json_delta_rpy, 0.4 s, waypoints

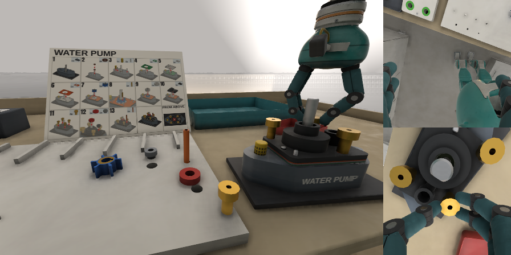R 342 -398 111, -1 -1 -100, 97 24 -1, 16, tips 0 -15 144, 12 19 146, -12 17 145. L 344 275 398, 0 0 -100, 0 -100 0, 126, tips 0 75 145, 12 -74 147, -12 -74 147. Base. Head -29 18. Camera 190 -45 188, 83 -45 -31, -48 -88 0

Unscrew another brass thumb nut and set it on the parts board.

{"right": {"position": {"x": 0.2, "y": 0.6, "z": 0.0}, "rotation": {"roll": 0.5, "pitch": 0.1, "yaw": 43.8}, "grip": 0.00, "thumb": {"thumb_x": 0.0, "thumb_y": 13.3, "thumb_z": -5.5}, "index": {"index_x": 0.0, "index_y": -13.1, "index_z": -4.0}, "middle": {"middle_x": 0.0, "middle_y": -9.2, "middle_z": -2.9}}, "left": {"position": {"x": 0.0, "y": 0.4, "z": 0.0}}, "base": {"forward": 0.1, "left": 0.0, "turn_left": 0.0}, "head": {"pan": 0.2, "tilt": -0.1}}
